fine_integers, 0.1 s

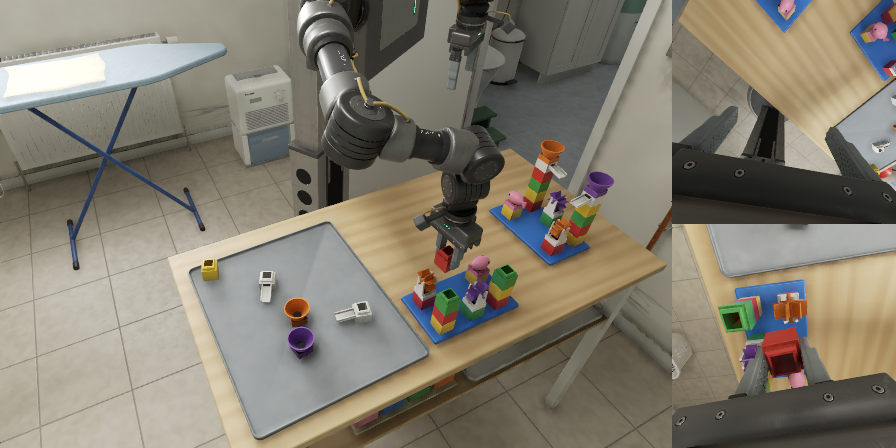R 476 -382 170, 0 0 -100, -91 42 0, 37. L 317 -12 412, 0 0 -100, 0 -100 0, 110. Base. Camera 656 -1144 953, -39 62 -68, 85 53 1
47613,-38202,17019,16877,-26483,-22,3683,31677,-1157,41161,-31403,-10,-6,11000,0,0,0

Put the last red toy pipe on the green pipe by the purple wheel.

53231,-34699,17577,16114,-26967,37,2831,31681,-1161,41152,-31410,-11,1,11000,4,-3,-3
